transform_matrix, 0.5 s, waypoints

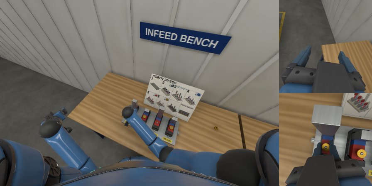R 501 47 83, 49 -6 -87, -12 -99 0, 27. L 392 507 265, 58 55 -60, 71 -70 5, 94. Base. Camera 104 -2 851, 61 -2 -79, -3 -100 0
right matrix: 0.863 -0.123 0.490 0.501 -0.106 -0.992 -0.062 0.047 0.494 0.002 -0.869 0.083; gripper: 0.027
left matrix: 0.392 0.710 0.585 0.392 0.455 -0.702 0.548 0.507 0.800 0.051 -0.598 0.265; gripper: 0.094
base: 0.000 0.000 0.000

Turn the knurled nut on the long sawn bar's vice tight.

right matrix: 0.339 -0.922 0.189 0.501 -0.798 -0.388 -0.460 0.048 0.498 0.005 -0.867 0.083; gripper: 0.000
left matrix: 0.392 0.710 0.585 0.393 0.455 -0.702 0.548 0.507 0.800 0.051 -0.598 0.265
